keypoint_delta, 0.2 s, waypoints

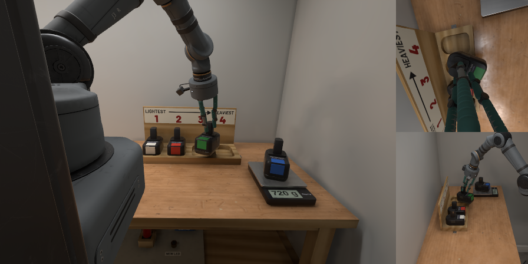R 48 196 723, 16 94 32, 58 17 -80, 32. Base. Camera 363, 1 30 95, 100 -2 0

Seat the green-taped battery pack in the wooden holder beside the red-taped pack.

R498497513504506478471494534 B500500500
